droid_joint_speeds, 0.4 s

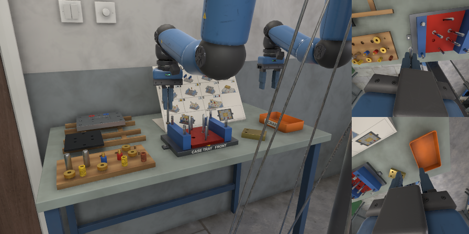R joints 28 -6 114 0 -109 0, 355 -361 186, -1 0 -100, -47 -88 0, 47. L joints -17 4 100 -1 -104 -16, 443 108 166, 0 1 -100, -53 -85 -1, 7. Torso joints 845. Base. Camera -195 578 384, 75 -59 -31, -62 -78 -1

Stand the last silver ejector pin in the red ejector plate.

[0.00, 0.00, 0.00, 0.00, 0.00, 0.00, 0.50, -0.51, 0.04, -0.26, 0.01, 0.23, 0.54, 1.00, 0.000, 0.000, 0.000, 0.000]
